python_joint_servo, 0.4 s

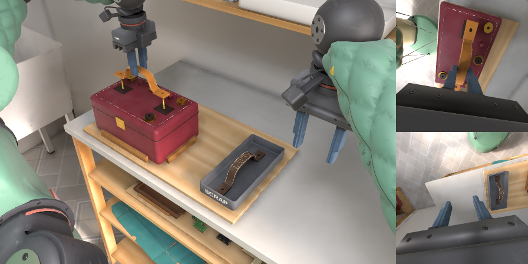R joints 123 73 -86 125 -60 113 -131, 503 -381 312, 0 0 -100, -16 99 0, 50. L joints 119 53 -90 131 119 -96 -1, 508 169 235, 0 0 -100, 99 16 0, 23. Torso joints 475. Camera 61 -595 708, 51 59 -63, 75 -66 -1
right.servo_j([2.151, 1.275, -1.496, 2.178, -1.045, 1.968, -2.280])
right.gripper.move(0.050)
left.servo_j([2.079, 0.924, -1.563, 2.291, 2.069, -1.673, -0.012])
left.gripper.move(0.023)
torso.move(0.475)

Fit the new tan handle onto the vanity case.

left.servo_j([2.069, 0.925, -1.566, 2.296, 2.057, -1.666, -0.011])
left.gripper.move(0.000)
